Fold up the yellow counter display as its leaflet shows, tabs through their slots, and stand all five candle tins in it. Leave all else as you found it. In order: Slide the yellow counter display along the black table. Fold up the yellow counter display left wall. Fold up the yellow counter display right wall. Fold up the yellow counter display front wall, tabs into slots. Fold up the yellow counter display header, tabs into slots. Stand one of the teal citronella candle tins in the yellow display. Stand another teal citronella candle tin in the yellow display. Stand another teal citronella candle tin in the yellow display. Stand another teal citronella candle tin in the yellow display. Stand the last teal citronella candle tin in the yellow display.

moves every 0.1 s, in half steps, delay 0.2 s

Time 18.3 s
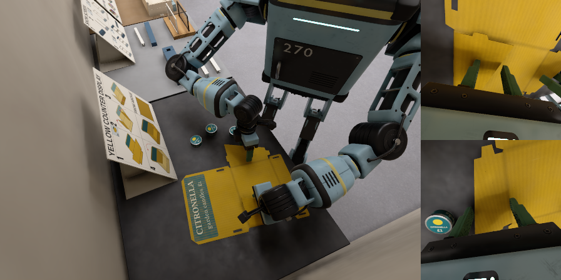C555 R525688363503599487522487403071e467637422 L532690312492595531477468592042e603627332

R503470476482498496492
R505474469486500496500
R506480466491500499492
R508480461494500500500
R508482460493500498494
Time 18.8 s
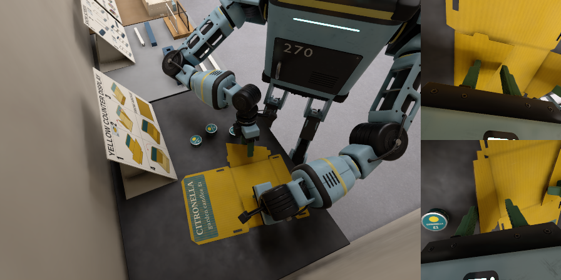C555 R526679359506596473522472406049e465634423 L532690312492595531477468592039e603628332

R509488457493500498500
R509496457493500498500
R510504454
R510514454497500499500
R510524459
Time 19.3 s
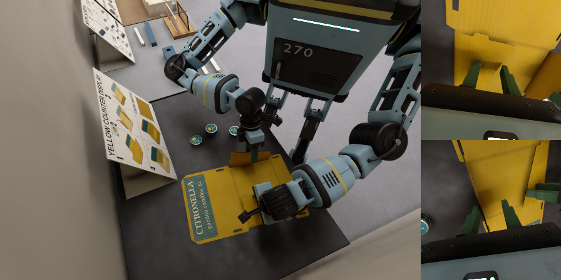C555 R528676348507594468521467408042e469634416 L532690312492595531477468592039e603628332

R508532466
R506536473
R503538482
R500536494
R500532500
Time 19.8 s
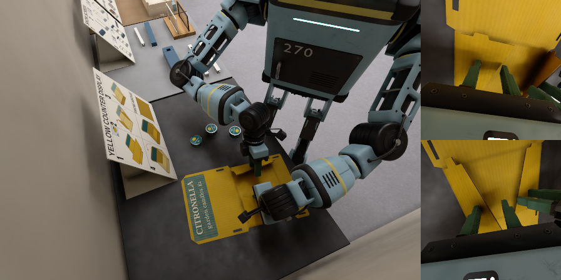C555 R530684338508594467521466408041e474637411 L532690313492595531477468592039e603628332

R501524491
R503518482
R503510484498500501497
hold
hold
